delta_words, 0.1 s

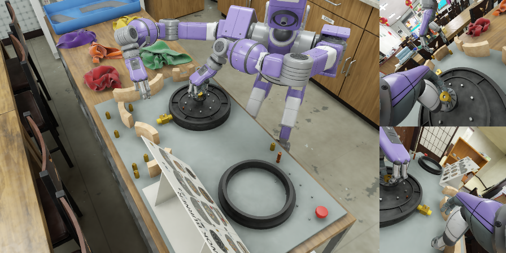R -223 823 991, 0 100 0, 33 0 -94, 68, tips 15 5 124, 24 88 126, 6 88 125, -10 40 66. L 2 863 1008, 1 100 1, 93 -1 36, 21, tips 14 -27 125, 24 -63 126, 6 -63 126, -10 -40 66. Base. Camera 967, -3 73 69, 100 4 0

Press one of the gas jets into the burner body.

R right 0 open 1t500501500i500500500m500500500r500500499 L down 1 ccw 3 close 14t502488496i499502498m500503497r500500498 B500500500
